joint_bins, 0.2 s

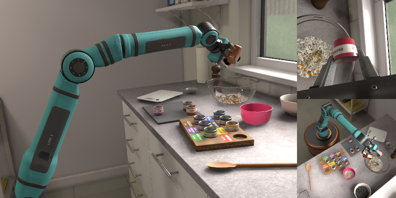R joints 16 22 65 29 49 63, 1009 -187 206, 76 16 -62, 64 -7 77, 43. Camera -75 -1156 410, 52 81 -25, 83 -56 -7

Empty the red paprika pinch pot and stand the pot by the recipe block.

131 131 126 157 121 175 83
